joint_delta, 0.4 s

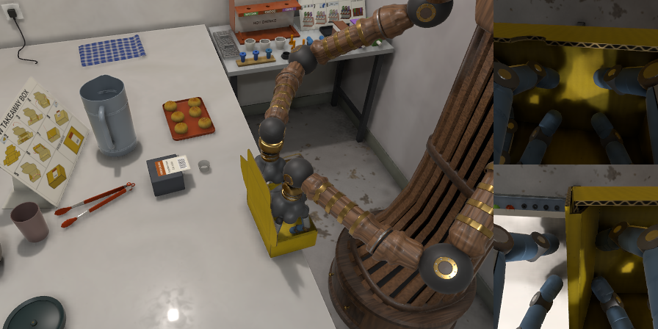R joints 42 56 -97 102 53 -89 13, 621 -101 773, 5 3 -100, 66 75 5, 60, tips 0 -39 177, 42 0 178, 0 40 177, -37 0 176. L joints 40 52 -94 103 53 -85 22, 609 30 777, 6 -17 -98, -75 64 -16, 59, tips 0 41 178, 38 0 179, 0 -38 179, -44 -2 181. Torso joints 347. Base. Camera 919 797 1836, -18 -70 -69, -97 25 0

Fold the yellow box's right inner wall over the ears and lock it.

R524494505506511517478481t500508497i486500496m500488496r509500497 L509490492490498519482510t500505502i497500499m500503499r506501498 T499 B500500500
